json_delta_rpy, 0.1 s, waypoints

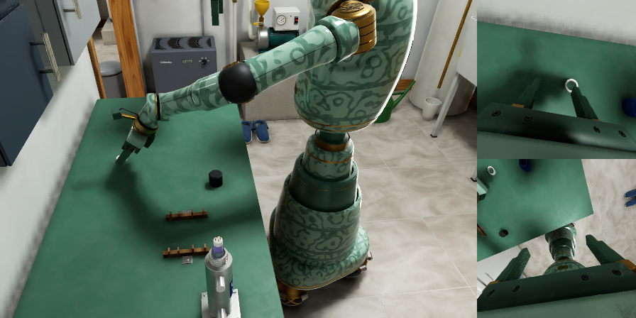R 411 -23 379, 0 0 -100, 0 -100 0, 110. L 674 279 54, 61 0 -79, 3 -100 2, 60. Base. Camera 269 1161 732, 5 -79 -61, -100 -7 0

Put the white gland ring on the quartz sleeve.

{"right": {"position": {"x": 0.1, "y": -0.2, "z": -0.3}}, "left": {"position": {"x": -0.3, "y": 0.2, "z": 0.8}, "rotation": {"roll": 0.0, "pitch": 0.1, "yaw": -0.5}}, "base": {"forward": -0.2, "left": 0.1, "turn_left": 0.0}}
